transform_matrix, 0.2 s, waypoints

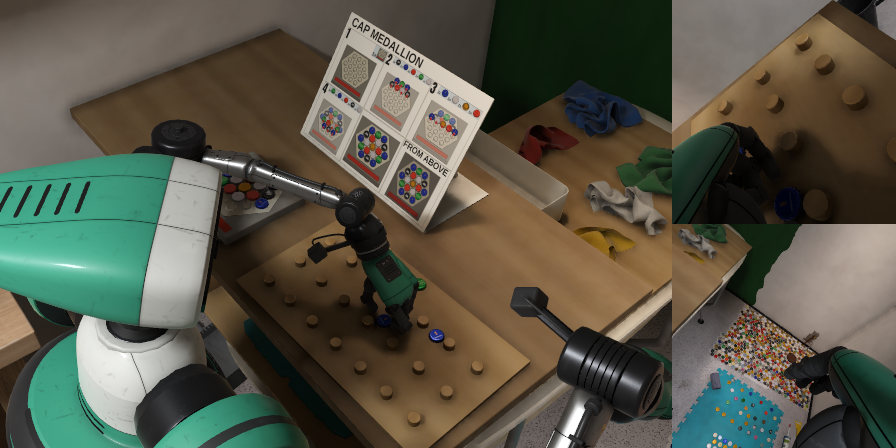R 409 -422 1225, 0 0 -100, 100 0 0, 96, tips 15 -12 123, 21 106 124, 4 106 125, -13 107 122, -28 104 102. L 472 29 874, 0 2 -100, -10 99 2, 23, tips 17 -20 106, 17 -73 107, 7 -44 74, -10 -40 66, -22 -39 60. Base. Camera -70 -586 1914, 41 58 -70, 82 -57 0
right matrix: 0.000 1.000 0.002 0.409 1.000 0.000 0.002 -0.422 0.002 0.002 -1.000 1.225; gripper: 0.096; thumb: 0.015 -0.012 0.123; index: 0.021 0.106 0.124; middle: 0.004 0.106 0.125; ring: -0.013 0.107 0.122; little: -0.028 0.104 0.102
left matrix: -0.995 -0.104 -0.001 0.472 -0.104 0.994 0.024 0.029 -0.002 0.024 -1.000 0.874; gripper: 0.023; thumb: 0.017 -0.020 0.106; index: 0.017 -0.073 0.107; middle: 0.007 -0.044 0.074; ring: -0.010 -0.040 0.066; little: -0.022 -0.039 0.060
base: 0.000 0.000 0.000

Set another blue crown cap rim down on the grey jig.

left matrix: -0.995 -0.105 0.000 0.472 -0.105 0.994 0.023 0.029 -0.003 0.022 -1.000 0.864; thumb: 0.016 -0.019 0.106; index: 0.016 -0.073 0.108; little: -0.021 -0.039 0.059
